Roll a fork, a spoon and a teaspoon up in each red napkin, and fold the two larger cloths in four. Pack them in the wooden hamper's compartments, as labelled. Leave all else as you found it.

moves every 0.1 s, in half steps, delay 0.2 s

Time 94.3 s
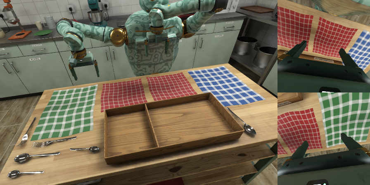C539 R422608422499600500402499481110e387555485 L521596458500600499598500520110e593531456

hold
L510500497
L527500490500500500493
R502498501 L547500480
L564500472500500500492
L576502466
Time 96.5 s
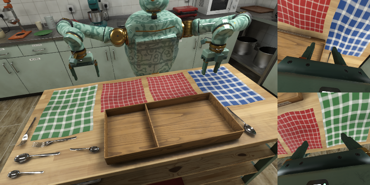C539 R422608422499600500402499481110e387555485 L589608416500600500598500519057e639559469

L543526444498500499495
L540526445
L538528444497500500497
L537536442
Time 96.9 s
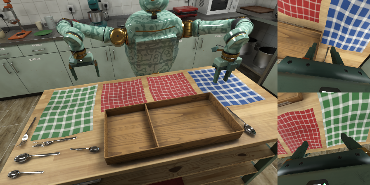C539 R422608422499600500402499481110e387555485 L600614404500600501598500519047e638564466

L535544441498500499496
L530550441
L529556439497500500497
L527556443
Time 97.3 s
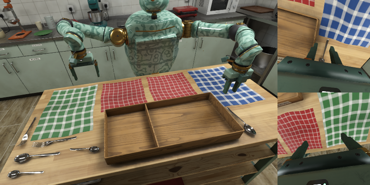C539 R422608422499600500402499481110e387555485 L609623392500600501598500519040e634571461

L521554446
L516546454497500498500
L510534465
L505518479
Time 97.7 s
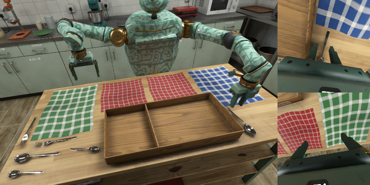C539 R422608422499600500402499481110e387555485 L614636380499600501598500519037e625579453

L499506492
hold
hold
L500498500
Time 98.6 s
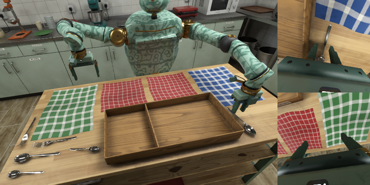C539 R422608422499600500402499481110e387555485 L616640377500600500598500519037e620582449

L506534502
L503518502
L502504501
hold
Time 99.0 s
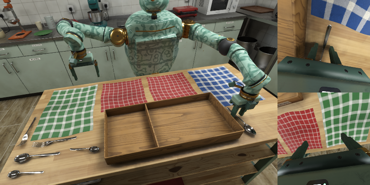C539 R422608422499600500402499481110e387555485 L617648377500600500598500519037e619586449

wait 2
L500502500
L500504500
L499506502
L499506502
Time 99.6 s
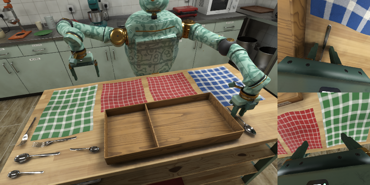C539 R422608422499600500402499481110e387555485 L617648377500600500598500519037e619587449

L500504503
L502504501
L502504501
L499506502
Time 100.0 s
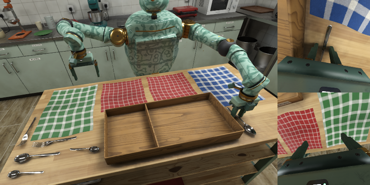C539 R422608422499600500402499481110e387555485 L617649377500600500598500519037e619587449

L499506502
L500498500
hold
hold
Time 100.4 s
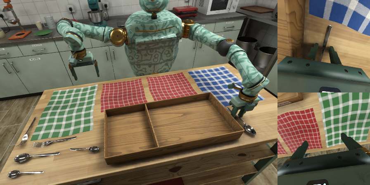C539 R422608422499600500402499481110e387555485 L617650377501600500598499519037e618588449

hold
L499500502
hold
L499498502500500500463
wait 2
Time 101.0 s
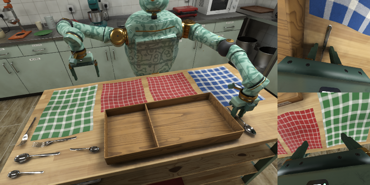C539 R422608422499600500402499481110e387555485 L617650377500600500598500519037e618588449

hold
hold
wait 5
L502480504
L504462505
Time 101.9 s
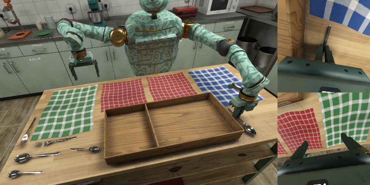C539 R422608422499600500402499481110e387555485 L617650377500600500598500519008e618588449

L504446508499498502500
L499438514499500502500
L491432533500514500500
L483436554502526501500
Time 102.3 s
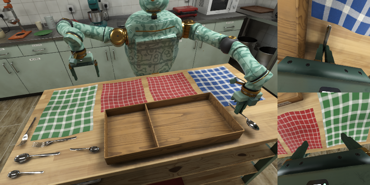C539 R422608422499600500402499481110e387555485 L617641378500600499598500520008e621584450

L475446573502530501500
L469458581502532501500
L467476573503532500500
L468492561503532500500
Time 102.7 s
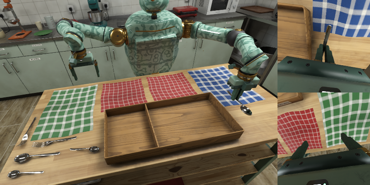C539 R422608422499600500402499481110e387555485 L613628390500600499600500501008e633578459

L469500549502532501500
L468502544502532501500
L468502541502534501500
L465500539502534501500
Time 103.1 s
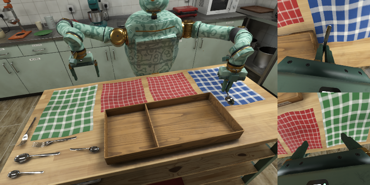C539 R422608422499600500402499481110e387555485 L606626403500600499597500477008e640577467

L463500535502532501500
L462500532500532500500
L463500530500532500500
L461500531500532500500
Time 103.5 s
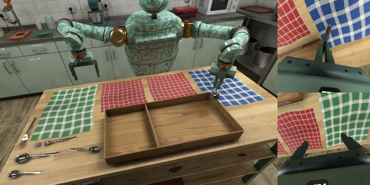C539 R422608422499600500402499481110e387555485 L598627410500600500588500453008e641577469

L459500530502532501500
L457500528502532501500
L456502530499532502500
L452502532499532502500
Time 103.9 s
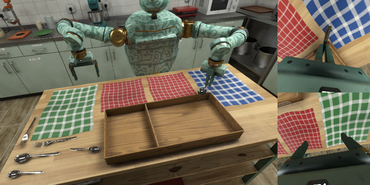C539 R422608422499600500402499481110e387555485 L589627417500600500574500433008e641578468

L451502534500532500500
L451504534500532500500
L447512536502530501500
L441520537502530501500
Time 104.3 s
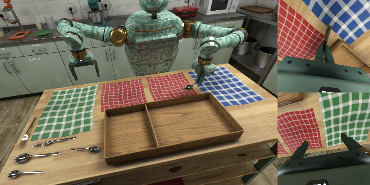C539 R422608422499600500402499481110e387555485 L579628424500600500555500417008e639579465

L436534538500530500500
L433544538500528500500
L434546534499526502500
L440544528500524503500
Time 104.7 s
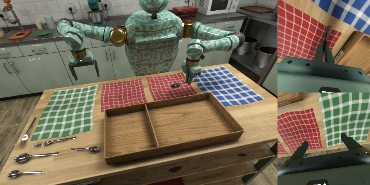C539 R422608422499600500402499481110e387555485 L565634431500600500535500406008e633582460

L452536525502520501500
L467524518500514500500
L483512510
hold
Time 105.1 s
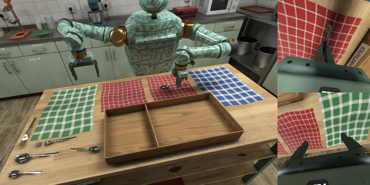C539 R422608422499600500402499481110e387555485 L553643437500600501519501402008e625589453

hold
hold
L502506501
L503512500499500502500
L503514500
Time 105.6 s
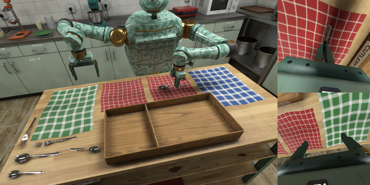C539 R422608422499600500402499481110e387555485 L552644438500600500517500402008e623591452

L503512500
L503514502500502500500
L503514502
hold
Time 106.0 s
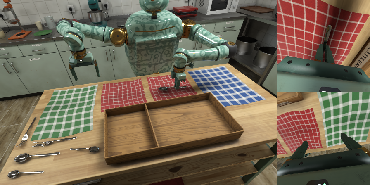C539 R422608422499600500402499481110e387555485 L553647438499600500517500402008e624593453

hold
hold
L500500500500500500520
hold
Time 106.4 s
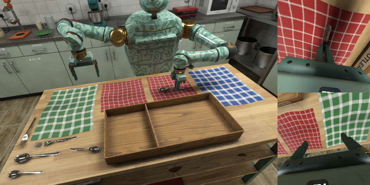C539 R422608422499600500402499481110e387555485 L553649438500600500516500401008e624595454

hold
hold
hold
hold
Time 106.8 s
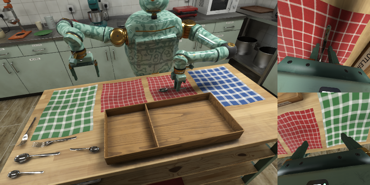C539 R422608422499600500402499481110e387555485 L553649438500600500516500401028e624595454

L500496500
L499486502
L499472502
L500458500
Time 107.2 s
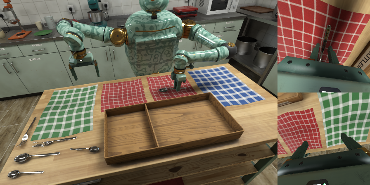C539 R422608422499600500402499481110e387555485 L553649438500600500516500401028e624595454

L500446500498498499503
L504438498e501454496
L509432494e503454500
L515430489
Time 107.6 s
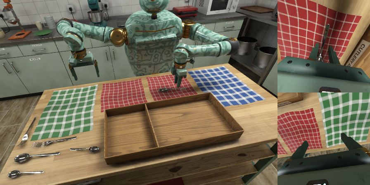C539 R422608422499600500402499481110e387555485 L553638438500600499517499402031e624587453

L519434484
L520438482
L521446481
L519458484
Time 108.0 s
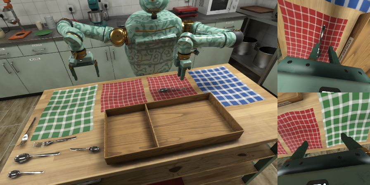C539 R422608422499600500402499481110e387555485 L556624435500600499517499402031e626577454

L515470489
L509484494
hold
hold
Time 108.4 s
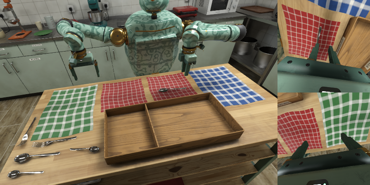C539 R422608422499600500402499481110e387555485 L560615432500600499517499402031e628570456

hold
hold
hold
L499502502
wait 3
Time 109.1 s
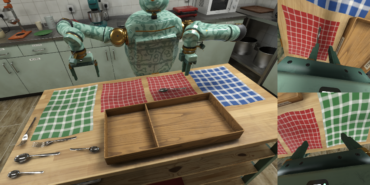C539 R422608422499600500402499481110e387555485 L560615431500600499517499402031e628570456

B499499502
B498495506
B495490512
B493485519
B490479526
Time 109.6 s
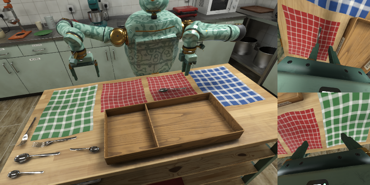C539 R422608421499600500402499480110e386555484 L560616432500600499518500402031e628570457

B488474532
B487470537
B485467541
B484463545
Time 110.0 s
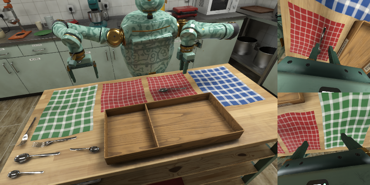C539 R421608417499600500404499473110e381555477 L558616438500600499526500403031e624570468

B483460549
B481458552
B481456554
B481455555
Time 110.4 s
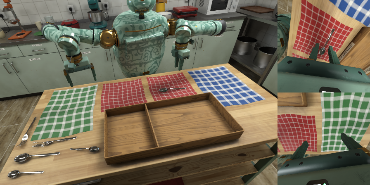C539 R420608408499600500408499460110e372555462 L553615448500600499539499408031e614570487

B481455555
B480456555
B481456554
B482458552
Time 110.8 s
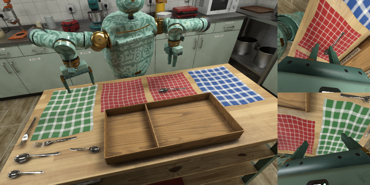C539 R421608397499600500416499445110e364555443 L545615459500600499553499415031e599570508

B483461549
B484464545
B485467541
B486471536
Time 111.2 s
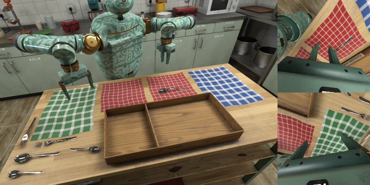C539 R423608388499600500426499433110e360555423 L536615469500600499566499425031e581570525

B488475530
B491480524
B493485519
B496490512
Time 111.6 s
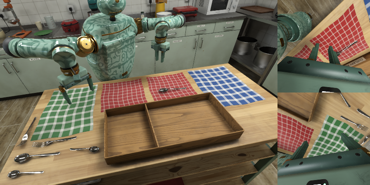C539 R425608381499600499434499425110e359555410 L528615474500600499574499433031e567570535

B498496505
hold
hold
hold
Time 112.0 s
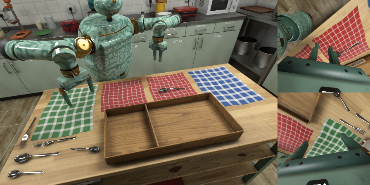C539 R426608379499600499437499422110e359555405 L526615476500600500577499436031e562570539

hold
R488500486500494500495 L504498505
R475500472500488500486 L507498510
R462502458500482500500 L512498514
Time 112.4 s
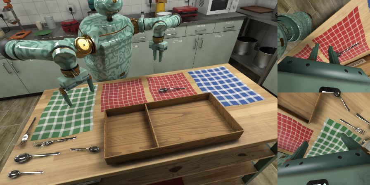C539 R427608379499600499437499422110e359555405 L526615476500600499577499436031e562570539

R452508443500478500488 L517496517
R444514435498472499500 L522496521
R440520432498468499488 L524496525
R440526432500468500500 L524496525
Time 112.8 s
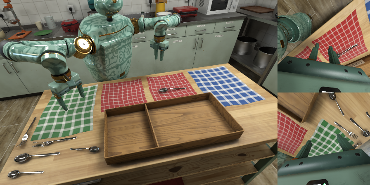C539 R419609370500600500448500415084e357557406 L529615479500600499577499436031e563570543

R444530435499470502488e499530492 L522496524
R447534437497470500500 L522496524
R449536441497468500488 L524496525
R451538445497468500500 L524496525
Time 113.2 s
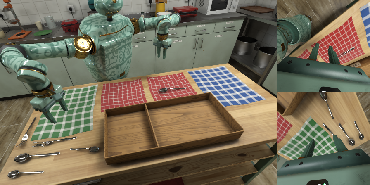C539 R406615355500600501469501405060e355562406 L534614484500600499577499436031e563570550

R453542446500468500493 L522496524500500500503
R456548448499470502500 L524496522
R458552452497472500495 L525496523
R462556460497474500500 L522498524
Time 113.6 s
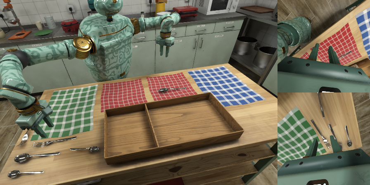C539 R395623343500600501493501400041e356568403 L539614489500600499577499436034e563571557

R469558468497478500500 L518498520
R479548475497484500500 L514498515
R484534481499490502500 L510498510
R491518491499494502500 L505498506
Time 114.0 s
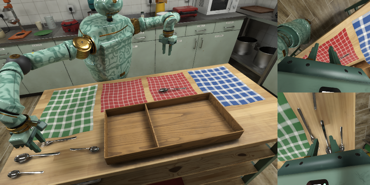C539 R387636334500600501513501401036e359573400 L544613494500600499577499436034e563572563

R497506498498498499497
R499500502498500499497
hold
hold
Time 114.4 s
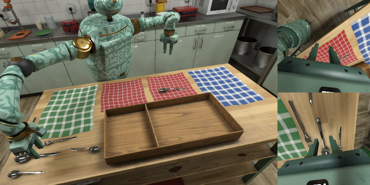C539 R385641331500600500518500402033e361574399 L546613495500600499577500436034e563572565

hold
R500514503500502500500
R498528506502504501500
R500534507502504501500
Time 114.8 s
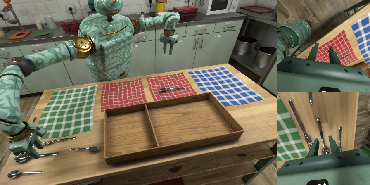C539 R385641331500600500518500402033e360574399 L546613495500600499577500436034e563572565

R500532507500504500500
R499520504
hold
R499500502
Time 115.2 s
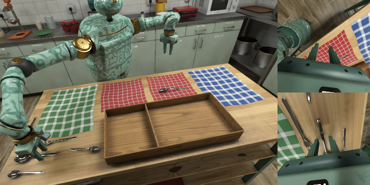C539 R385648333500600501515501401033e361575398 L546613495500600499577500436034e563572565

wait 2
R500502500
R500504500500502500500
R499506502
R499506502
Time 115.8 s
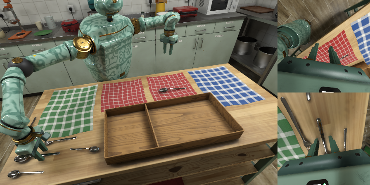C539 R385649333500600500515500401033e361575398 L546613495500600499577499436034e563572565

R500506500
R500506500
R499506502
R500498500
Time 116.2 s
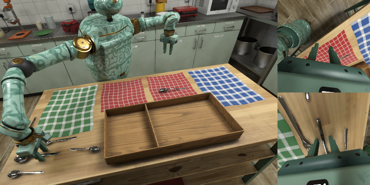C539 R385650333500600500514501401033e361575398 L546613495500600499577499436034e563572565

hold
R500500500
hold
hold
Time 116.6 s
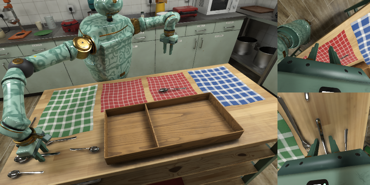C539 R385650333500600500514500401033e361575398 L546613495500600499577500436034e563572565

hold
R499498502500500500467
hold
hold
hold
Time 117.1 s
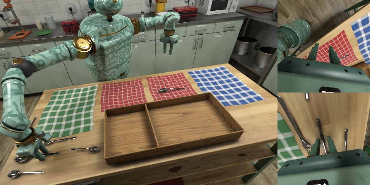C539 R385650333500600500514500401011e361575398 L546613495500600499577500436034e563572565

hold
R500500500498500499500
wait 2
R500482503
R500462503
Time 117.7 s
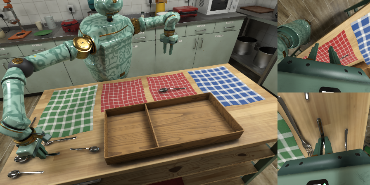C539 R385650333500600500514500401008e361575398 L546613495500600499577499436034e563572565

R501446506
R506442512502498501500
R514450518
R524462525
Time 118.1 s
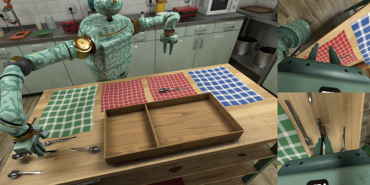C539 R385644333500600500514499401008e359573400 L546613495500600499577500436034e563572565

R538470532
R551472539
R564474548501498498500
R572478554
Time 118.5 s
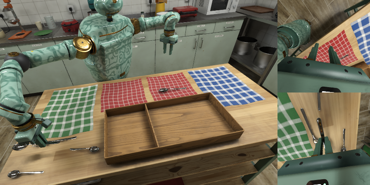C539 R391635339500600500515500401008e357569402 L546613495500600500577500436034e563572565

R578480559
R583484562
R585486566503498500500e514518483
R585488566
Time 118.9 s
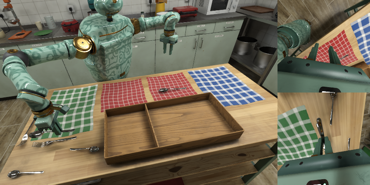C539 R406629350500600499515499401008e357567403 L546613495500600500577500436034e563572565

R584492565
R578496566
R570496563
R565498564
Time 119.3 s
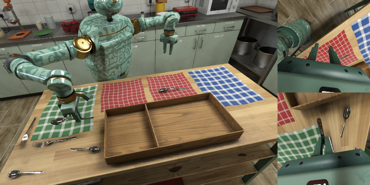C539 R425627364500600500516500401008e361572399 L546613495500600500577500436034e563572565

R561502566
R561502569502498501500
R562504572
R562506572
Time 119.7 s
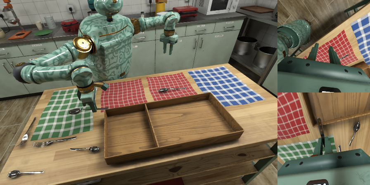C539 R439627378500600500516500401008e369580393 L546613495500600500577499436034e563572565

R559506572
R555508574
R553510573
R552510572
